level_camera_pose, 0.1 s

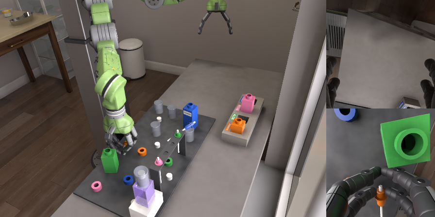R -179 658 674, 0 100 0, -98 0 20, 0, tips 18 -5 146, 18 8 147, -18 13 146, -18 -13 146. L 222 508 1304, -3 99 -17, 98 0 -17, 126, tips 18 74 147, 18 -74 147, -18 -74 147, -18 74 147. Base. Camera 1453, -4 59 80, 100 6 0
R455664418500600500402500520000t500500500i500500500m500500500r500500500 L556627576497599483598500483126t500500500i500500500m500500500r500500500 B500500500

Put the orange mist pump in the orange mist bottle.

R465657420500600500402500520001t500504498i500496498m500495498r500505498
